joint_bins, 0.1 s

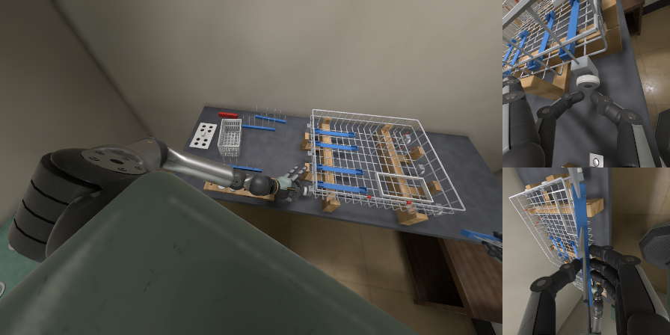R joints 97 98 -97 109 -55 20 -94, 489 -446 289, 46 46 -76, -78 -20 -60, 9, tips 0 -15 145, 23 12 146, 0 12 147, -23 12 147. L joints 31 47 -82 111 4 -29 102, 484 26 53, 58 -57 -58, -81 -32 -49, 8, tips 0 15 144, 23 -98 133, 0 -10 145, -23 -98 133. Torso joints 851. Base. Camera 112 35 733, 45 29 -85, 54 -84 0

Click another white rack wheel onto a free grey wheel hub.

128 128 128 128 128 128 128 0 128 128 128 128 128 128 128 128 128 128 128 128 128 127 128 127 127 127 128 2 128 128 128 128 128 128 128 127 128 128 128 128 128 128 128 128
